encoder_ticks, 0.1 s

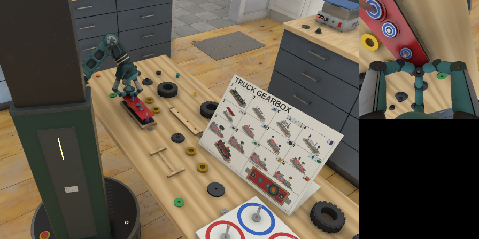R joints 58 -6 130 -39 -105 -125, 161 -253 53, 0 0 -100, 63 77 0, 20, tips 0 -19 136, 15 9 136, -16 9 136. Torso joints 677. Base. Camera -987 -190 836, 75 -20 -63, -21 -98 5
2704,1977,3527,1603,855,625,20,0,-19,136,15,9,136,-16,9,136,677,0,0,2048

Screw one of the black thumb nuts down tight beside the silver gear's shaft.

2703,1980,3527,1598,847,629,23,0,-21,136,17,10,136,-17,10,136,677,0,0,2048
